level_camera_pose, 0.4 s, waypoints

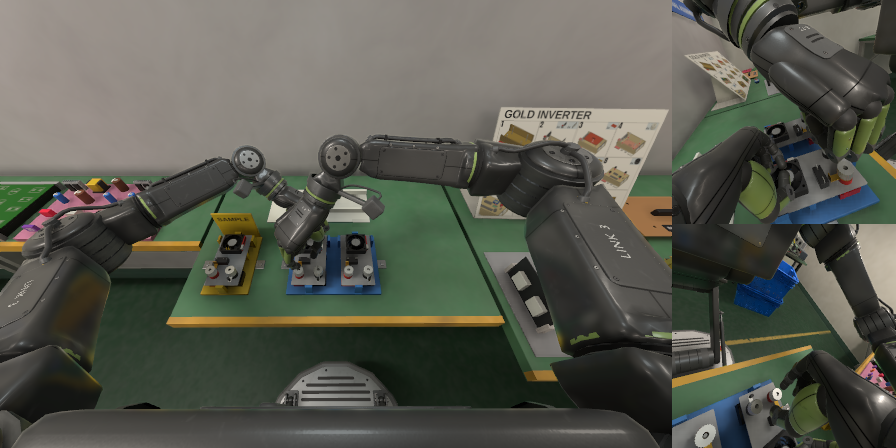R -64 405 243, 0 100 0, -79 0 -62, 13, tips 15 27 124, 15 67 125, 6 43 74, -10 40 66, -21 39 60. L -59 445 320, 14 90 -41, -99 12 -6, 0, tips 17 -37 106, 19 -55 107, 6 -44 74, -10 -40 66, -21 -39 59. Base. Head 0 50. Camera 497, 0 77 64, 100 0 0
R484601311500600500421500438013t500500500i500500500m500500500r500500500l500500500 L485611330514590459401512494000t500500500i500500500m500500500r500500500l500500500 B500500500 E500500

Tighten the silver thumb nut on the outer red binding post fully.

R479606310500600500432501427014i500500501m500500501r500499500 L485611330514590459401513494000i500498500r500500501l500500501 B500501500
